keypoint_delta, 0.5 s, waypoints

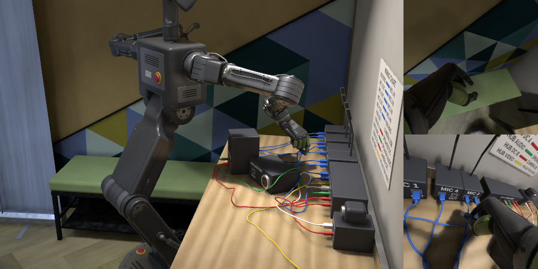R 396 726 1762, 13 99 8, 72 -4 -70, 0, tips 20 53 118, 14 75 125, 7 45 63, -10 42 56, -22 42 51. L -9 502 2403, 50 84 -23, -8 -22 -97, 10, tips 15 -29 124, 15 -64 126, 6 -44 74, -10 -41 66, -21 -39 60. Base. Camera 794, 0 35 94, 100 0 0

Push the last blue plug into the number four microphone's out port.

R508503556485499514487502516t503532474i515435458m500500500r500500500l500500500 L500500499500500505499499497t500500500i500500500m500500500r500501500l499500500 B500500500
